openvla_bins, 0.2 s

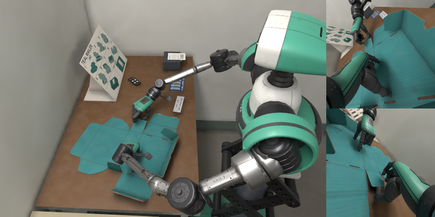R -122 69 1359, -23 84 49, -70 21 -69, 25, tips 16 20 106, 17 76 107, 6 44 74, -10 40 66, -22 39 60. L -127 235 1202, 2 69 72, -13 72 -68, 68, tips 15 12 123, 15 -99 126, 6 -44 75, -10 -40 66, -21 -39 60. Base. Camera 1028, -2 -71 -71

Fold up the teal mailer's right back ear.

128 128 128 128 128 128 65 128 128 128 128 128 128 128 128 128 128 128 128 128 128 128 128 128 128 128 128 128 142 128 128 128 128 128 128 128 128 128 128 128 128 128 128 128 128 128 128
